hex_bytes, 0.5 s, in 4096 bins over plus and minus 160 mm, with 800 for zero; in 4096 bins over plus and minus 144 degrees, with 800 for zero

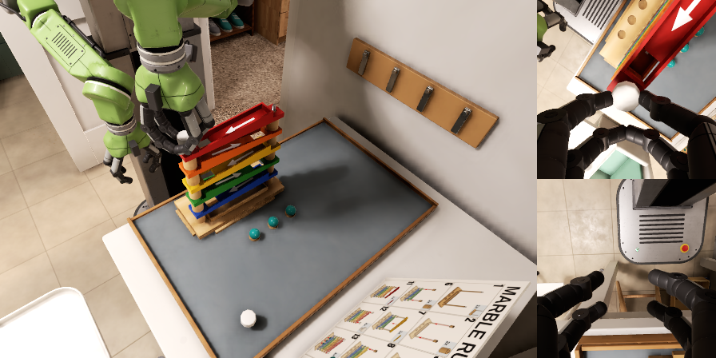R -292 636 556, -5 100 7, 79 0 62, 44, tips 18 -30 146, 18 30 147, -18 30 146, -18 -30 147. L -127 398 412, 0 100 0, 96 0 -27, 21, tips 20 18 146, 18 -19 145, -18 -5 141, -18 5 141. Base. Camera 1446, 4 76 65, 100 -6 0

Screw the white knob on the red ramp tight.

800800800800800800A75800800800800800800800800800800800800804819812800800790C897FB9DC8EF80059696B80066290480099D903800800800
